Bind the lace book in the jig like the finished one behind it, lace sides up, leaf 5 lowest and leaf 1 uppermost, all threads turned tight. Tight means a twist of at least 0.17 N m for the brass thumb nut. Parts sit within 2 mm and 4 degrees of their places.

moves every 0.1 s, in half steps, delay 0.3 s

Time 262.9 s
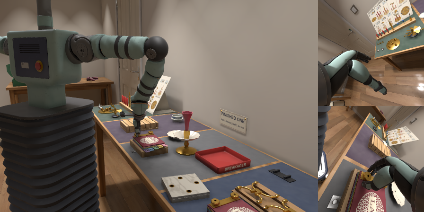C513 R473605554500600500493500600029t513518604i518560605m503560605e497502493 L329545683500600500451500413081t513510603i518411604m503410605e258493620

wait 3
Rt500503500i500498500m500497500
Rt500505500i500495500m500495500
Rm500495500
Rt500502500i500495500m500495500
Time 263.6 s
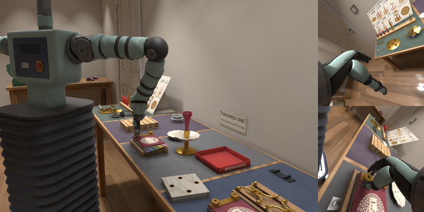C513 R472605554499600500493500600029t513518604i518560605m503560605e497502493 L329545683500600500451500413081t513510603i518411604m503410605e258493620

R500498500t500501500i500499500m500499500
Rt501512497i500493498m501497499
Rt502520493i500489496m501495497
Rt501516495i500491497m500496498
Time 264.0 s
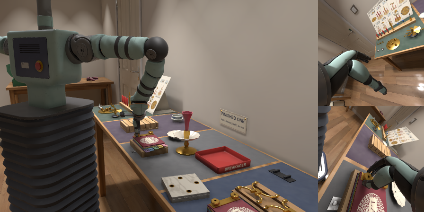C513 R472605554499600500493500600022t513521605i518555605m503555605e497502493 L329545683500600500451500413081t513510603i518411604m503410605e258493620

Rt501518494i499490496m500496498
Rt501521493i499488496m500496498
Rt502524491i499485495m500494498
Rt503527489i499483494
Rt503530487i499482493m501493497
R500498500500504500500t503531486i499481492m501492497
R502498501500518500500
R499496502500530500500
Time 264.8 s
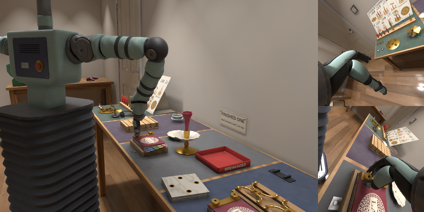C513 R472605554499600500493500600016t513524604i518553605m503552604e497502493 L329545683500600500451500413081t513510603i518411604m503410605e258493620

R499496502500522500500t503529488i497483493m500493497
Rt505527489i496484494
Rt506525490i497486494m500493497
R502498501t506524491i498486495m500494497
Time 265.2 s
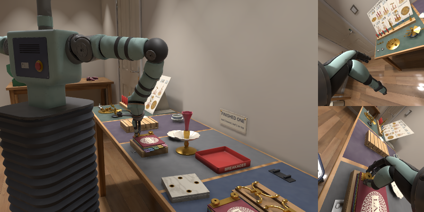C513 R472605554499600500507500600016t511524604i520553605m504553605e497503493 L329545683500600500451500413081t513510603i518411604m503410605e258493620

R502498501500504500500t506522492i499487495
R502498501500518500500
R502498501500530500500m501495498
R503498500498522499500t507523491
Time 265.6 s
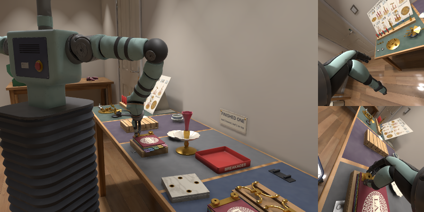C513 R472605554499600500509500600016t511524604i519553605m503553604e496504493 L329545683500600500451500413081t513510603i518411604m503410605e258493620

hold
R503498500500502500500t509525490i498486494m500493497
Rt510526489i498484494m500492497
Rt510527489
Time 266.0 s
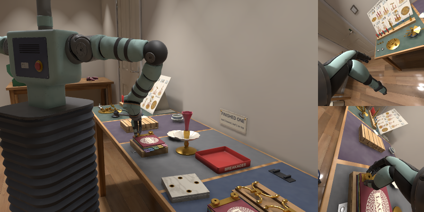C513 R472605554500600500523500597017t509524604i518553605m504554604e496505493 L329545683500600500451500413081t513510603i518411604m503410605e258493620

R500498500500504500500t510528488i500483493
R499498502500518500500i500483493
R499496502500532500500
R497496500500524500500
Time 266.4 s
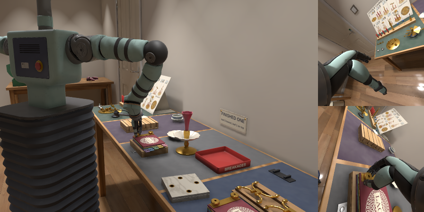C513 R472605554499600500524500597017t511524604i517554605m504552604e496505492 L329545683500600500451500413081t513510603i518411604m503410605e258493620

hold
Rt511526489m500495498
hold
R499498502500504500500t512525490i498484494
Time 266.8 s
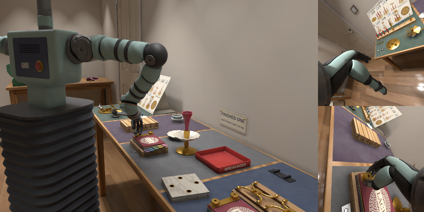C513 R472605554499600500538500592016t509524604i519553605m504552604e496507492 L330545683500600500451500413081t513510603i518411604m503410605e258493620

R499498502500518500500
R499496502500532500500
R499496502500524500500
Rt514525490i499485494m500496498
hold
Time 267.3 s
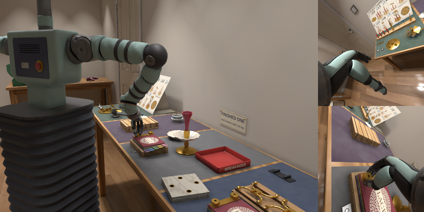C513 R472605554500600500543500590016t509524604i518554605m504552604e496509492 L329545683500600500451500413081t513510603i518411604m503410605e258493620

Rt514524490
Rm500498499
R497498503t513524490i500484494m500499500
R499498502t513525490i500483494
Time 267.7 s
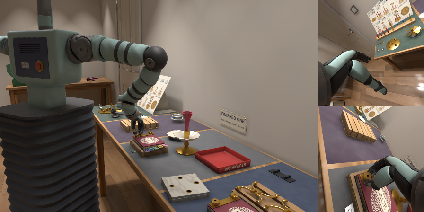C513 R473605553500600500552500585015t510524604i517554605m504550603e496510492 L330544683500600500451500413081t513510603i518411604m503410605e258493620

R499498502
Rt511524490m500497499
hold
Rt510522490m500499499
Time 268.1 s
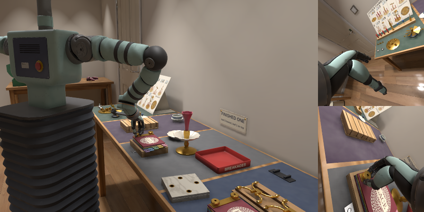C513 R473605553500600500552500585014t513525604i518554605m503549603e496510492 L330544683500600500451500413081t513510603i518411604m503410605e258493620

Rt508517494i498487496
Rt503506499i499496499m500501500
Rt500499500i500501500
Rt500499500i501501500m500502501
Rt501499500i501502500m500503501
R499498502t502499500i500503500m500504501
Rt502495500i500507500m500508501
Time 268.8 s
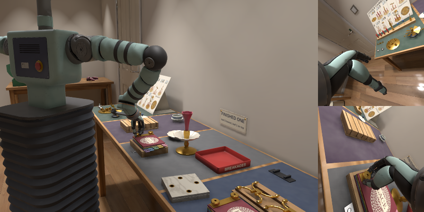C513 R473605553500600500552500585016t512523604i518556605m503548602e496510492 L329545683500600500451500413081t513510603i518411604m503410605e258493620

Rt502489500i500514500m500514501
Rt501482500i499517500m500519502
Rt500484500i499515500m500518501
Rt499490500i499507500m500513501
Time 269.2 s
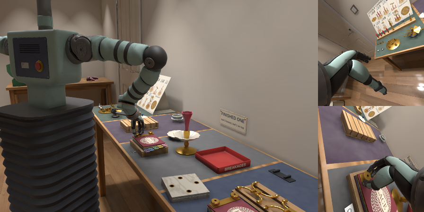C513 R473605553500600500552500585022t512520604i519558605m503552603e496510492 L329545683500600500451500413081t513510603i518411604m503410605e258493620

Rm500509500
Rm500506500
hold
R500496500t500501500m500503500
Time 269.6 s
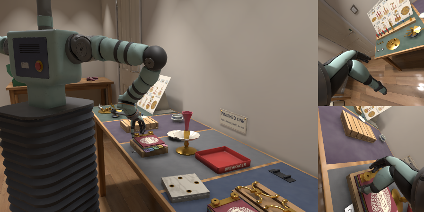C513 R473605554500600500552500585058t513503604i518576605m503572605e496510492 L329545683500600500451500413081t513510603i518411604m503410605e258493620

R500492500500496500500
R500484500500488500500m500499500
R501470498500480500500m500498500
R504456501500474500500m500497500
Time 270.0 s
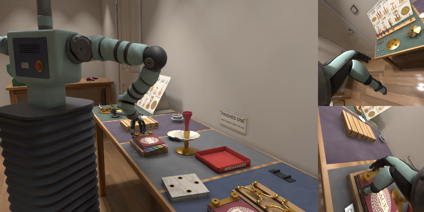C513 R473605553500600500553500585062t512502604i518576605m503578605e496510492 L329545683500600500451500413081t513510603i518411604m503410605e258493620

R509444505500472500500
R514434505500470500500
R514430505502470501500
R514434505502472501500
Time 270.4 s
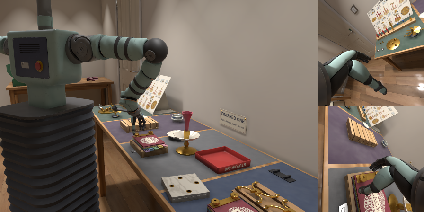C513 R473599554500600500540500592061t513503604i518576605m503577605e496501492 L329545683500600500451500413081t513510603i518411604m503410605e258493620

R512448505500478500500
R506464502500486500500
R504480501
R503494500500498500500
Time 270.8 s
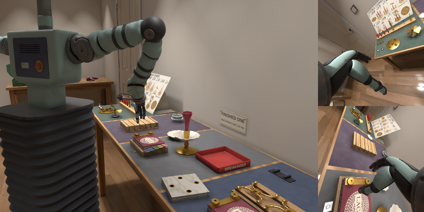C513 R477585555500600500519500598060t513503604i518576605m503576605e494482493 L329545683500600500451500413081t513510603i518411604m503410605e258493620

hold
hold
hold
hold
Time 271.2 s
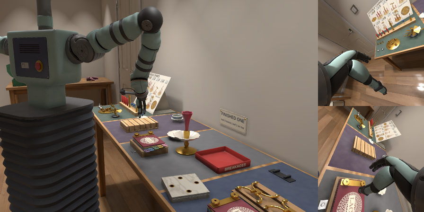C513 R478580555500600500512500599060t513503604i518576605m503576605e492477493 L329545683500600500451500413081t513510603i518411604m503410605e258493620

hold
hold
hold
hold
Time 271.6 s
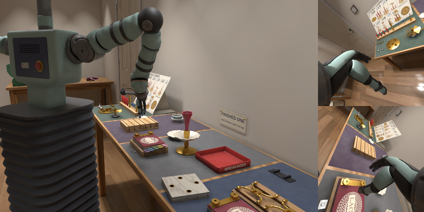C513 R478580555500600500512500599060t513503604i518576605m503576605e492477493 L329545683500600500451500413081t513510603i518411604m503410605e258493620

hold
hold
hold
hold
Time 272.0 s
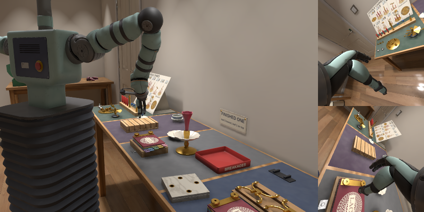C513 R478580555500600500512500599060t513503604i518576605m503576605e492477493 L329545683500600500451500413081t513510603i518411604m503410605e258493620

done
